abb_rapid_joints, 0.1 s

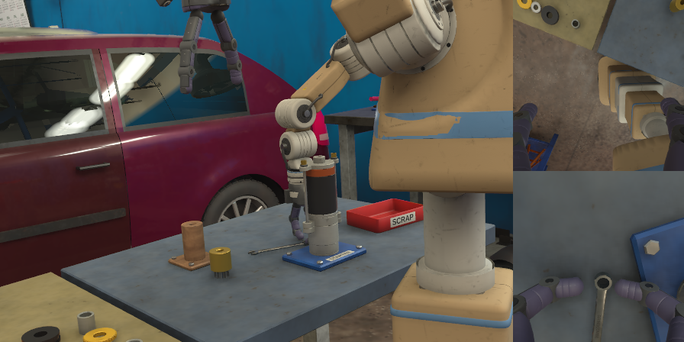R joints 83 31 -122 85 -54 -3 9, 389 -287 4, -1 0 -100, -71 70 1, 29, tips 0 -22 130, 0 23 131. L joints 158 29 -122 116 -71 54 -101, 301 240 426, 0 0 -100, 0 -100 0, 126, tips 0 75 146, 0 -74 147. Torso joints 564. Base. Camera -158 1050 470, 43 -88 -19, -90 -43 -7
T_ROB_R: MoveAbsJ [83.2,30.8,-122.1,84.8,-53.7,-2.9,9.3], vmax, fine, tool0;
T_ROB_R: g_MoveTo 28.8;
T_ROB_R: Set_thumb [0.0,-22.4,130.3];
T_ROB_R: Set_index [0.0,23.0,130.6];
T_ROB_L: MoveAbsJ [158.4,28.7,-122.2,115.6,-70.9,53.8,-101.1], vmax, fine, tool0;
T_ROB_L: g_MoveTo 126.1;
T_ROB_L: Set_thumb [0.0,74.6,146.0];
T_ROB_L: Set_index [0.0,-74.1,146.5];
Set_torso [564.3];
Set_base [0.0,0.0,0.0];

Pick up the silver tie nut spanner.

T_ROB_R: MoveAbsJ [83.1,30.7,-122.8,82.9,-53.0,-2.3,5.5], vmax, fine, tool0;
T_ROB_R: g_MoveTo 27.2;
T_ROB_R: Set_thumb [0.0,-23.1,130.4];
T_ROB_R: Set_index [0.0,21.4,130.8];
T_ROB_L: MoveAbsJ [158.4,28.6,-122.3,115.4,-71.0,53.9,-101.2], vmax, fine, tool0;
Set_base [0.2,0.0,0.0];
